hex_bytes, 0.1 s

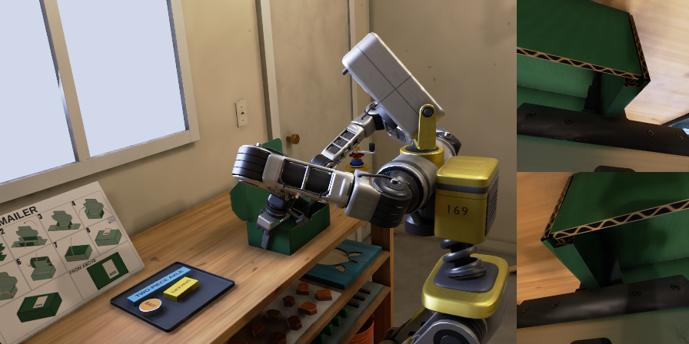R 110 603 1424, -29 93 23, -61 0 -79, 10. L -31 601 1230, -30 93 23, -61 0 -79, 9. Base. Camera 622, -3 29 96, 100 10 0

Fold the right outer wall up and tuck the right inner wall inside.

7FF8007F8800800800EA7800800800800800800F05800800800
